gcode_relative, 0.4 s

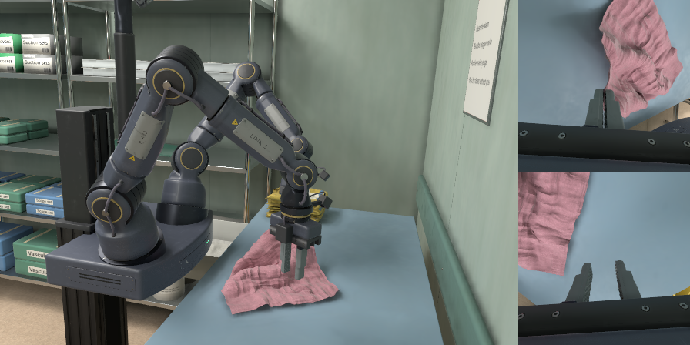R 473 -169 977, 0 0 -100, 85 -53 0, 31. L 406 156 968, 0 -42 -91, -26 -88 41, 2. Base. Camera 615 -1033 1409, -25 94 -24, 96 26 3

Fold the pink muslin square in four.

T1 G91 G1 X13.0 Y34.2 Z-2.8 A-0.2 B0.2 C0.6 S30.9
T2 G91 G1 X-2.7 Y43.9 Z-19.4 A-1.2 B-0.9 C-1.6 S5.3
